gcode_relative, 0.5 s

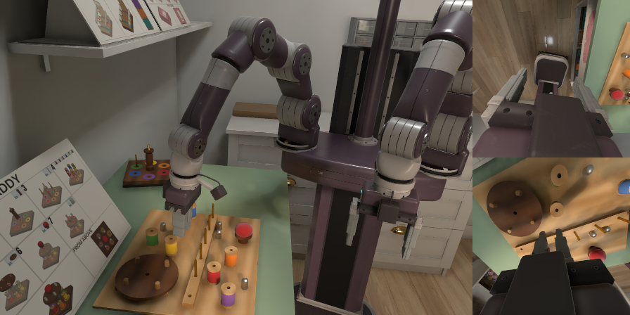R 437 -370 887, 0 -9 -100, -100 -9 0, 20. L 410 55 955, 0 0 -100, 0 -100 0, 94. Base. Camera 1037 -24 1377, -86 -31 -41, -36 93 4

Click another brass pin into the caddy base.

T1 G91 G1 X43.2 Y54.4 Z-6.8 A0.4 B-0.2 C0.3 S19.9
T2 G91 G1 X0.3 Y0.3 Z-0.1
